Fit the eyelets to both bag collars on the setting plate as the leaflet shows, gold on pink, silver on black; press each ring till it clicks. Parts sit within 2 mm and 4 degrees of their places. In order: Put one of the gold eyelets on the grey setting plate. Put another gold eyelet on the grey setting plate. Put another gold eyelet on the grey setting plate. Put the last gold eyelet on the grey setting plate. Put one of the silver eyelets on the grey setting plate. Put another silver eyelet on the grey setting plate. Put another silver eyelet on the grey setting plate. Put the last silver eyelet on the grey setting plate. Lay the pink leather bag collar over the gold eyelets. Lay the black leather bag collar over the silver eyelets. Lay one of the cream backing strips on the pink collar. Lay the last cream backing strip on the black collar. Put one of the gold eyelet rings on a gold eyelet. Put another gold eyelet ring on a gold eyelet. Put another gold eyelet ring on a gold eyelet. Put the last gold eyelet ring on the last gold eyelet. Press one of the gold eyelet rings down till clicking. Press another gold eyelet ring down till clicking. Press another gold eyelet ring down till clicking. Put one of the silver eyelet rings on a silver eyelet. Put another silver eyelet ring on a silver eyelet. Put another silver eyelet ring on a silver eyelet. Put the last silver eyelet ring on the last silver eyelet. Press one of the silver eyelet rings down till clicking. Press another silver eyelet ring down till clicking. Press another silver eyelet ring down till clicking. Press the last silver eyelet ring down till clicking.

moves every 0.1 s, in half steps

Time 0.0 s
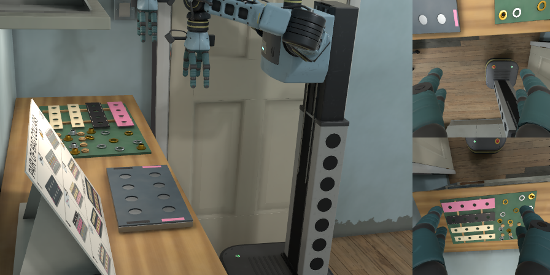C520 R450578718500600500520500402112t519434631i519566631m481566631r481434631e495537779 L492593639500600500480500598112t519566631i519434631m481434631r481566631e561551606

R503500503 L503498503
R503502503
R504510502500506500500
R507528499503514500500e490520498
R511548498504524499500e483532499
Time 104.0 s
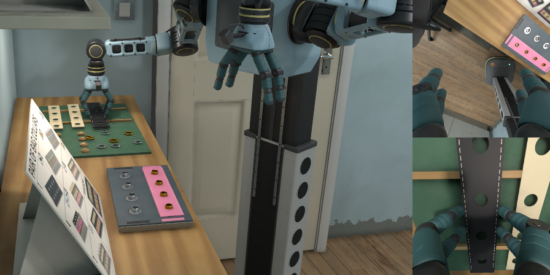C520 R406649725500600500404500472047t519468631i519532631m481532631r481468631e481584733 L520569521500600500428500569112t519566631i519434631m481434631r481566631e594526532

Rt500507499i500491499m500491499
Rt500507499i500491498m500491498r500509498
Rt500507499i500491498m500491498r500509498
Ri500490498m500490498r500510498
Rt500507498i500488497m500488497r500512497
Rt500508498i500487497m500487497r500513497
Rt500509498i500485496m500486496r500514496
R501502501t500510498i500484496m500484496r500516496
R501500501t500511497i500483495m500483495r500517495
R501498501t500512497i500481495m500482495r500518495
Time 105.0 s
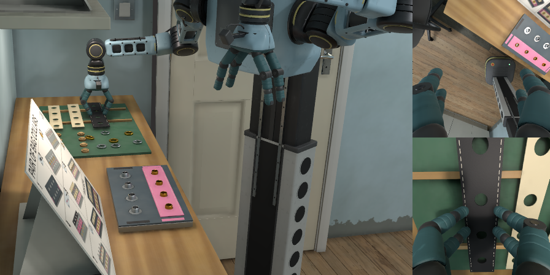C520 R406649725500600500404500472036t519474630i519526630m481526630r481474630e481584733 L520569521500600500428500569112t519566631i519434631m481434631r481566631e594526532

R501490501t500513497i500480494m500480494r500520494
R502470493
R502450476t500514496i500477493m500478493r500522493
R502446435t500515495i500476492m500477492r500523492
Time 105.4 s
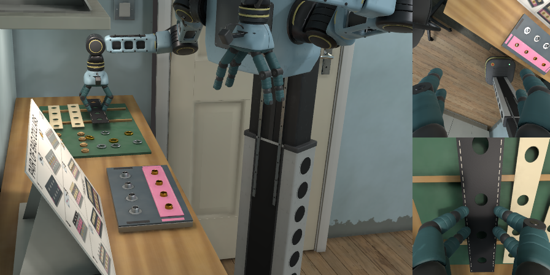C520 R406643723500600500404500472036t519474631i519526631m481526630r481474631e481583734 L520569521500600500428500569112t519566631i519434631m481434631r481566631e594526532

R502454391
R505470356
R510484338
R517494331
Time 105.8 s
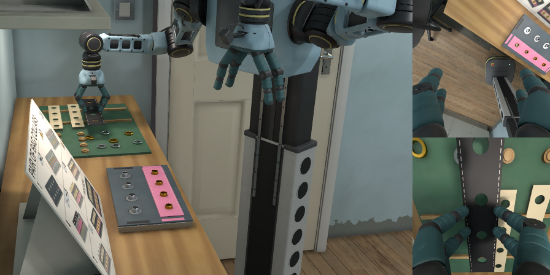C520 R406639698500600501404500472036t519474630i519526631m481527630r481474631e477585732 L520569521500600500428500569112t519566631i519434631m481434631r481566631e594526532

R523496331500502500500e439518470
R530498333e433518464
R535498333497502500500e429520454
R542498334
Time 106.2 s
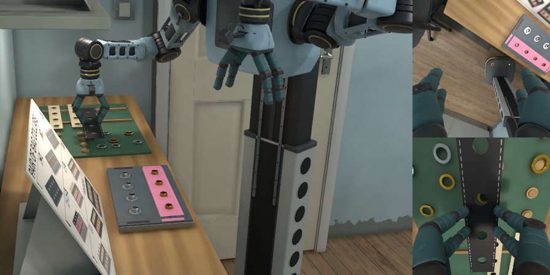C520 R411639669500600502404500473036t519474630i519526631m481527630r481474631e465588725 L520569521500600500428500569112t519566631i519434631m481434631r481566631e594526532

R549496336
R558496339
R563498339
R569498342497502500500e453538394
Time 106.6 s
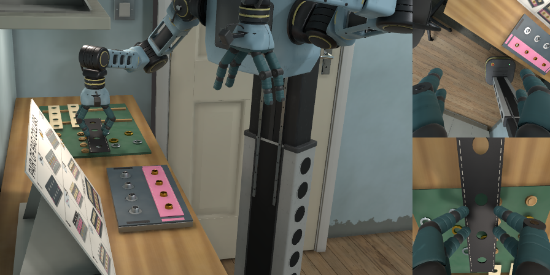C520 R421639641500600501404500474036t519474630i519526631m481526630r481474631e454594712 L520569521500600500428500569112t519566631i519434631m481434631r481566631e595526532

R573496344e454528387
R576496347e462524380
R577498348
R574498345
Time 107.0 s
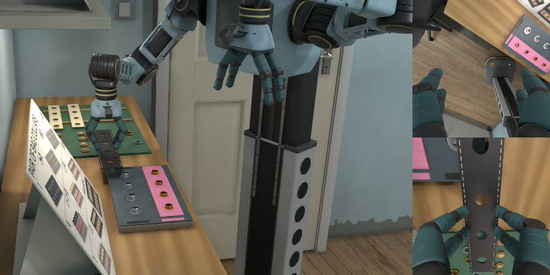C520 R434639615500600502403500475036t519474630i519526631m481526630r481474631e448600691 L520569520500600500428500569112t519566631i519434631m481434631r481566631e595526532

R569498342497502500500
R566496339
R568498341
R569502345
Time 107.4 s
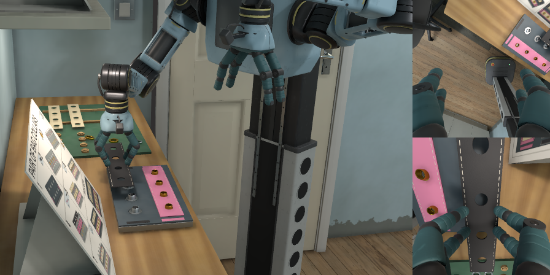C520 R445639587500600502403501476036t519474630i519526631m481527630r481474631e451602664 L520569520500600500428500569112t519566631i519434631m481434631r481566631e595526532

R570510358
R559520387
R545526419496500501500
R525520457
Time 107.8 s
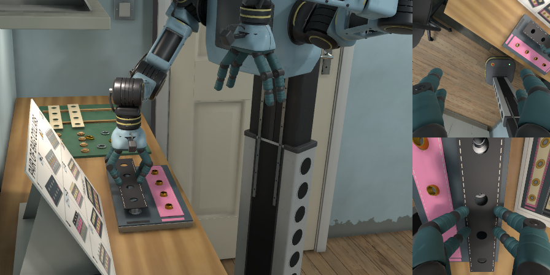C520 R454642568500600502403501476036t519474630i519526631m481527630r481474631e458598645 L520569520500600500428500569112t519566631i519434631m481434631r481566631e595527532

R511510482
hold
hold
hold
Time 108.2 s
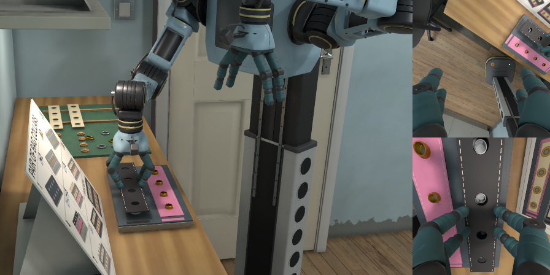C520 R455643567500600500403500476036t519474630i519526631m481527630r481474631e459598643 L520569520500600500428500569112t519566631i519434631m481434631r481566631e595526532

hold
hold
hold
R498500504
hold
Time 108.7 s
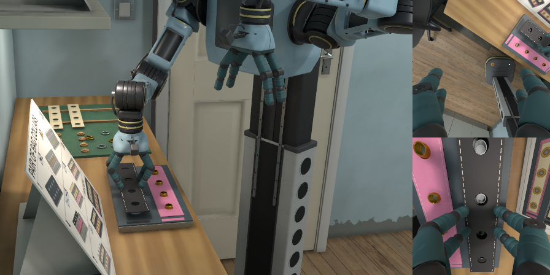C520 R455643567500600500403500476036t519474630i519526631m481527630r481474631e459598643 L520569520500600500428500569112t519566631i519434631m481434631r481566631e595527532

R498498504
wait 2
R501502504
R501506504
R501510504
